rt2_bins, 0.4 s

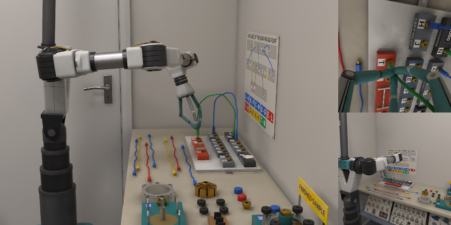R 633 14 91, 32 -20 -93, 83 -41 37, 1, tips 0 -7 198, 7 1 200, -6 1 201. Base. Camera 350 -1933 583, 8 97 -21, 100 -8 0

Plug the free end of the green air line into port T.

0 128 128 124 128 128 128 255 128 128 128 128 128 128 128 127 129 128 128 128
